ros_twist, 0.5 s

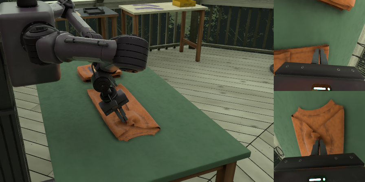R 361 -160 33, 44 1 -90, -90 -2 -44, 4. L 435 203 22, 50 1 -87, 87 2 50, 4. Base. Camera 24 -1145 664, 34 84 -43, 93 -37 0

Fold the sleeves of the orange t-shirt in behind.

right_twist: {linear: {x: -0.026, y: -0.002, z: 0.006}, angular: {x: -0.01, y: 0.07, z: 0.00}}
right_gripper: {position: 0.028}
left_twist: {linear: {x: -0.026, y: 0.001, z: 0.011}, angular: {x: 0.00, y: -0.01, z: 0.00}}
left_gripper: {position: 0.028}
cmd_vel: {linear: {x: 0.000, y: 0.000}, angular: {z: 0.000}}
